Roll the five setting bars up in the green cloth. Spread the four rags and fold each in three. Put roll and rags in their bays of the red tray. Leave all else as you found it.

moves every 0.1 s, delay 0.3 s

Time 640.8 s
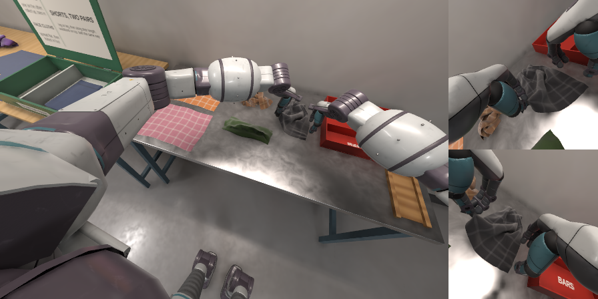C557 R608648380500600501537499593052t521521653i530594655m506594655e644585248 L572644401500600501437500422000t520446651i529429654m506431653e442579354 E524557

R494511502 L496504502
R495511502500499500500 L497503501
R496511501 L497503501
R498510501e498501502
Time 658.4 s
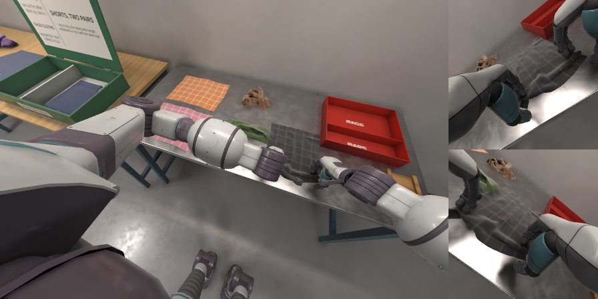C557 R599660316500600498520502598051t522523653i530594654m506594654e658579197 L550660327500600499460499409042t521473653i530411655m506411655e431599344 E524557

R499485509 L509486509
R499485513e502496512 L512485513
R499485515 L514485516
R499485517 L515485518e511488507
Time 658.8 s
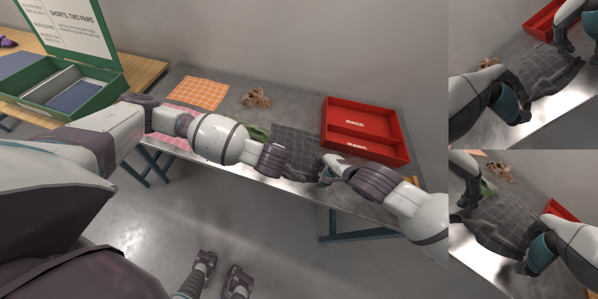C557 R599655316500600498520502598052t522522653i530594654m506594654e658577197 L550655327500600499460499409042t521473653i530411655m506411655e432596346 E524557

R500486517 L514487519e510487507
R501488517 L512488519m500499500
R502492518 L510492519t500504500i500496500m500495500
R505492520 L509492521501501500500t500505500i500495500
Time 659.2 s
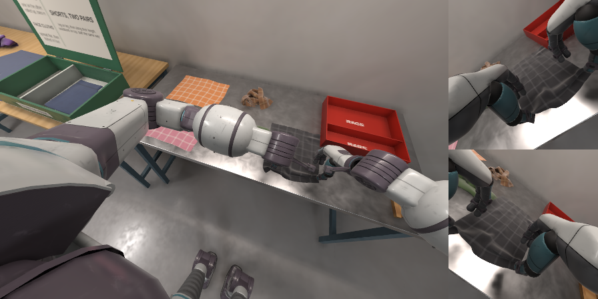C557 R598649321500600498520502598052t522522653i530594654m506594654e659576202 L555649332500600498460498409042t521473653i530411655m506411655e436593348 E524557

R506493522501499500500 L508494523501502500500
R507494524501498500500 L508494524501503499500e498489505
R508494525502498499500 L507494526501503499500
R508495525502498499500 L507494525501503499500
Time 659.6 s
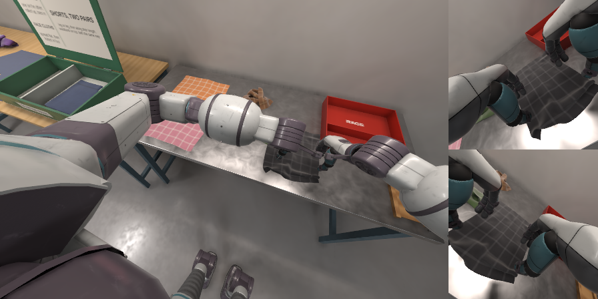C557 R599644330500600498520502598052t522522653i530594654m506594654e658577208 L561644342499600499459499409048t521476653i530408655m506407655e438589350 E524557

R508497523501498500500 L506496523501503499500
R507496521501498500500e499497513 L506495520502503499500
R505497516 L504497516501503499500
R504498512502499500500 L503498512
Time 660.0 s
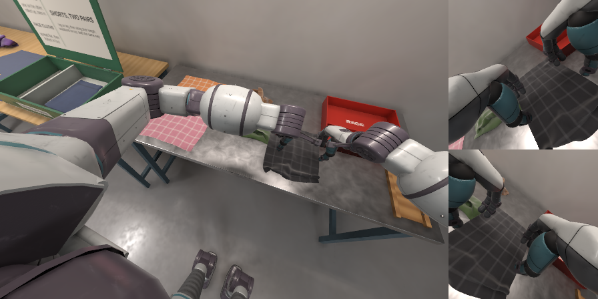C557 R602642340500600500518500598052t522522653i530594654m506594654e657577214 L564642352499600500455500411052t521478653i530406655m506406655e438585352 E524557

R502499506
L501499501
R500499500
L500500500
